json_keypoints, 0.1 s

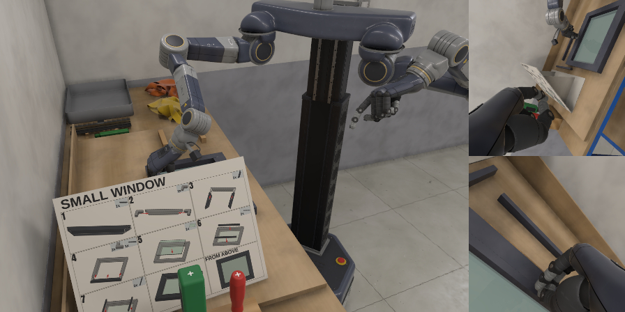R 572 -266 67, -11 -13 -98, 77 -64 0, 0, tips 15 43 123, 23 50 125, 6 50 124, -10 43 57, -22 42 51. L 401 302 330, 42 8 -90, -47 87 -14, 0, tips 33 -78 95, 29 -110 121, 6 -40 64, -10 -38 58, -22 -37 54. Base. Camera 1279 430 749, -73 -45 -51, -52 85 -1
{"right": {"points": [585.4, -249.9, 185.5, 564.3, -259.6, 67.4, 579.7, -272.4, 67.3], "thumb": [15.0, 43.4, 123.0], "index": [23.4, 50.2, 125.2], "middle": [6.3, 50.0, 124.1], "ring": [-10.0, 42.6, 57.0], "little": [-22.1, 42.1, 51.4]}, "left": {"points": [350.6, 292.6, 438.4, 396.2, 310.7, 328.4, 405.6, 293.3, 331.3], "thumb": [32.9, -78.1, 94.7], "index": [29.0, -109.7, 121.1], "middle": [5.6, -40.0, 63.8], "ring": [-9.8, -37.6, 58.4], "little": [-22.0, -37.2, 54.1]}, "base": [0.0, 0.0, 0.000]}

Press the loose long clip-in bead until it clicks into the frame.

{"right": {"points": [606.2, -255.4, 210.7, 576.0, -258.0, 92.6, 609.2, -285.4, 92.6], "thumb": [15.0, 24.4, 123.9], "index": [24.4, 66.2, 126.2], "middle": [7.3, 69.0, 125.1], "ring": [-10.0, 40.6, 65.0], "little": [-21.1, 39.1, 58.4]}, "left": {"points": [349.9, 292.4, 438.9, 395.6, 310.6, 328.9, 404.9, 293.1, 331.8], "thumb": [33.2, -78.3, 94.9], "index": [29.0, -110.2, 121.1], "middle": [5.6, -39.8, 64.4], "ring": [-9.9, -37.6, 58.2], "little": [-21.8, -37.3, 54.1]}, "base": [0.1, 0.0, 0.000]}
